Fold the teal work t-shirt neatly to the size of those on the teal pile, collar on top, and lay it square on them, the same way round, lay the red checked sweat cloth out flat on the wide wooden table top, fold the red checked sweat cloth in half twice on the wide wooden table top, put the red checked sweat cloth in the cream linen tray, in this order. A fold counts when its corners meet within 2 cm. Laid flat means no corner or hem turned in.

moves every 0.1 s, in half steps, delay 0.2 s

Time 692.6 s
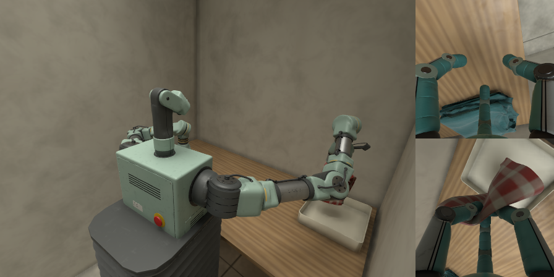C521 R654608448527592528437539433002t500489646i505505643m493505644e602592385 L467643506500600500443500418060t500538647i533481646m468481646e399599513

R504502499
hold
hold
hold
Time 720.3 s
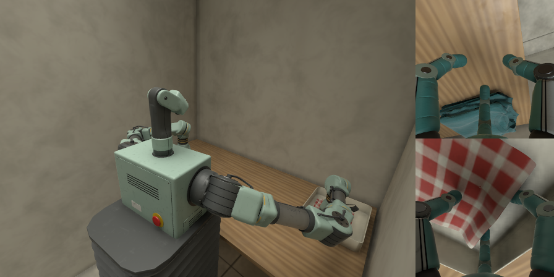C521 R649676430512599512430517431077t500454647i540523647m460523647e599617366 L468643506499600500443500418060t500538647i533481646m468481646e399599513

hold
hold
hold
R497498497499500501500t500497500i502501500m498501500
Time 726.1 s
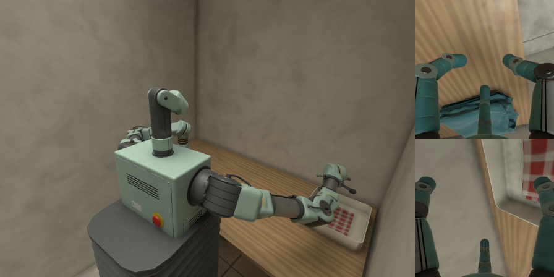C521 R673649472549563560415551515142t500418647i571541647m429541647e596618384 L468643507499600500443500418060t500538647i533481646m468481646e399599513

R502528517520516507500
R502522511515512505500
R498516507510510505500
R500508503506506503500
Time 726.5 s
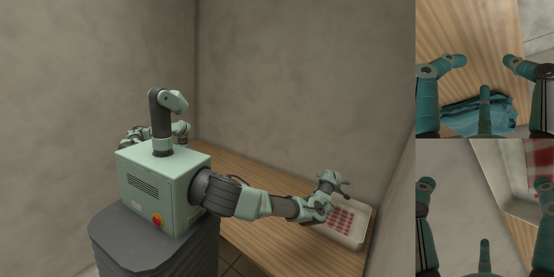C521 R674654476553558562416544531142t500418647i571541647m429541647e594622388 L468643507499600500443499418060t500538647i533481646m468481646e399599513

hold
hold
hold
R496500498
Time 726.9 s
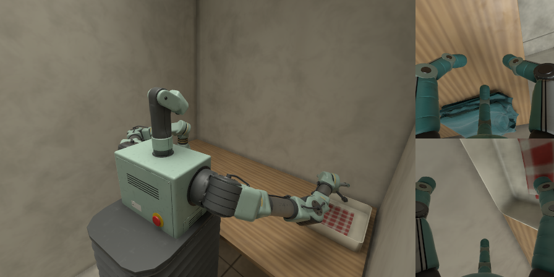C521 R675657477554557562416541535142t500418647i571541647m429541647e593623390 L468643507499600500443500418060t500538647i533481646m468481646e399599513

R494506497
R494510497
R494512497
R496512498
R496512498
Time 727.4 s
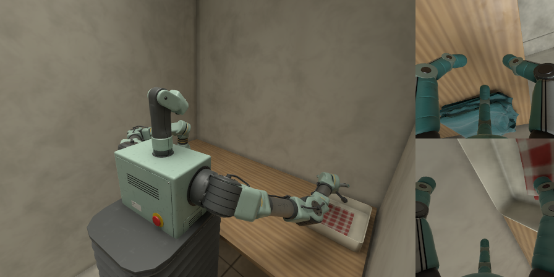C521 R675658477554557562416541535142t500418647i571541647m429541647e593623390 L468643507499600500443500418060t500538647i533481646m468481646e399599513

R493506498
R492500500
R490496501
R490496501
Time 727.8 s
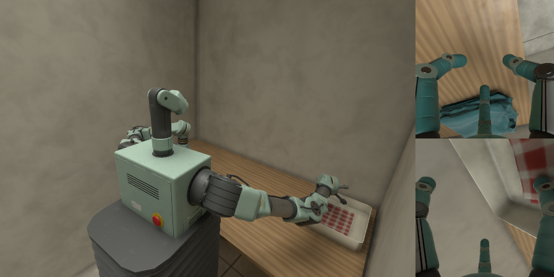C521 R675660477554557562416541535142t500418647i571541647m429541647e592624391 L468643507499600500443499418060t500538647i533481646m468481646e399599513

R487496501
R486496502
R487496501
R489498502
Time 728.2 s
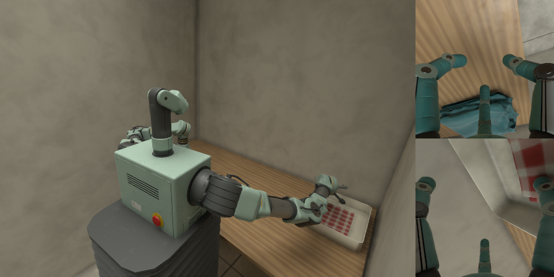C521 R673660478554557562416541535142t500418647i571541647m429541647e592625390 L468643507499600500443500418060t500538647i533481646m468481646e399599513

R490496501
R490496501
hold
hold
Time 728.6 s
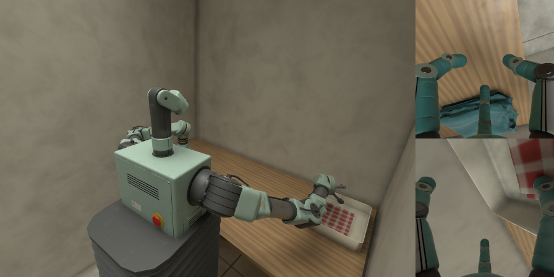C521 R672660478554557562416541535142t500418647i571541647m429541647e592626390 L468643507499600500443499418060t500538647i533481646m468481646e399599513

hold
R497498500
hold
R496500498
hold
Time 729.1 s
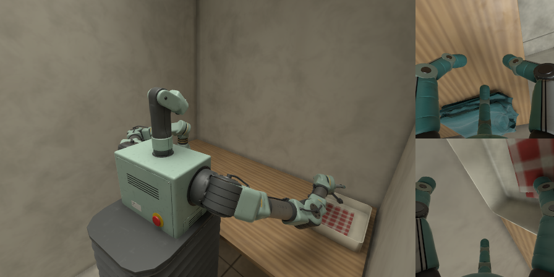C521 R671661479554557562416541535142t500418647i571541647m429541647e592626389 L468643507499600500443500418060t500538647i533481646m468481646e399599513

R494498497
R494498500
R492498500
R490498501i501501500
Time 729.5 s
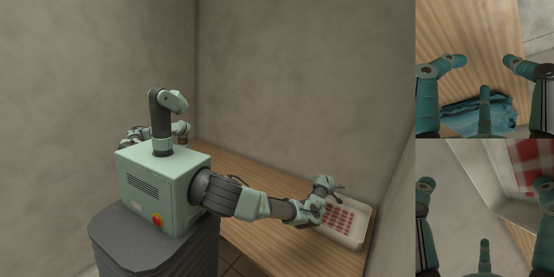C521 R671661479554557562416541535142t500418647i571540647m429541647e591626390 L468643507499600500443500418060t500538647i533481646m468481646e399599513

R490496501i501501499
R490496501
Ri501502499
R492498500
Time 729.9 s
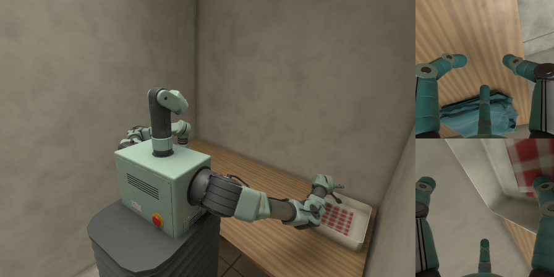C521 R670661479554557562416541535142t500418647i571540647m429541647e591627389 L468643507499600500443500418060t500538647i533481646m468481646e399599513

hold
hold
hold
R497494500
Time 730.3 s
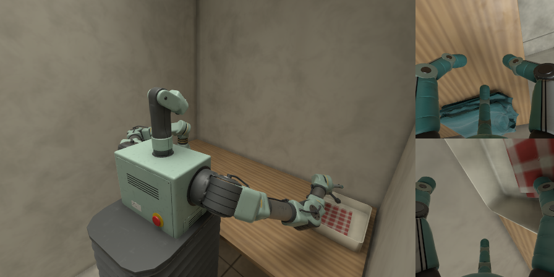C521 R669661479554557562416541535142t500418647i571541647m429541647e591627389 L468643507500600500443500418060t500538647i533481646m468481646e399599513

R499490501
R500486503
R503482503
R504480504i500499500
R507478507
R509482510
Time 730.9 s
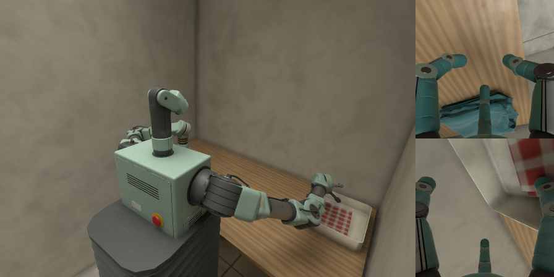C521 R670660480554557562416541535142t500418647i571542646m429541647e591626390 L468643507499600500443499418060t500538647i533481646m468481646e399599513

R511486512
R512490513
R514494515
R514498515
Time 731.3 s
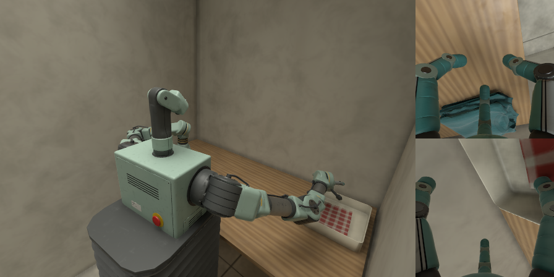C521 R672657482554557562416541535142t500418647i571541646m429541647e591624393 L468643507499600500443500418060t500538647i533481646m468481646e399599513

R509502513
R507506510
R504508507
R503508503
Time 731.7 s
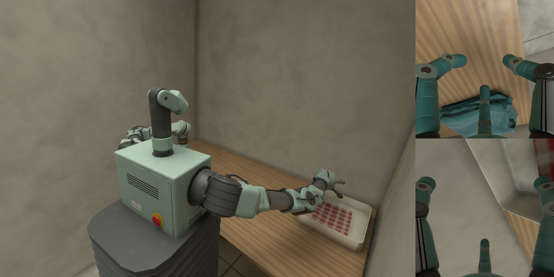C521 R674657485554557562416541535142t500418647i571541646m429541647e591619400 L468643507499600500443500418060t500538647i533481646m468481646e399599513

R499504501
hold
hold
hold
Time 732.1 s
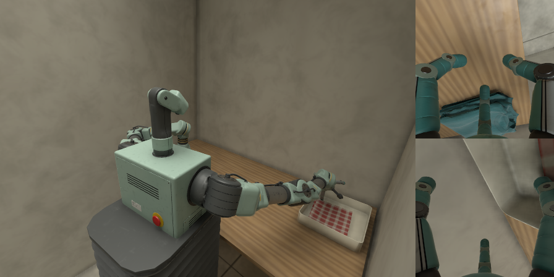C521 R676659486554557562416541535142t500418647i571541646m429541647e589614407 L468643507499600500443500418060t500538647i533481646m468481646e399599513

R495496494
hold
hold
hold
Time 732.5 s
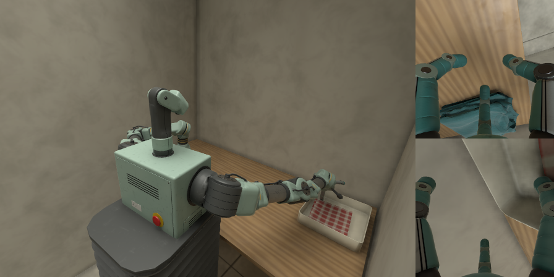C521 R676660487554557562416541535142t500418647i571541646m429541647e589614408 L468643507500600500443500418060t500538647i533481646m468481646e399599513

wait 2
R492496494
R490498493
R492500491
R492502491
